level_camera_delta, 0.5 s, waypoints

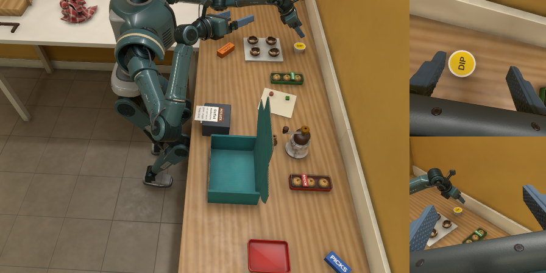R 117 617 942, 81 7 58, 57 -36 -74, 110. L 464 913 1294, 65 76 -3, -4 -1 -100, 79. Base. Camera 1054, 1 81 59, 100 -1 0

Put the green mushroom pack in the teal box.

R500500499500500500500 L499499500500500500500 B519524500
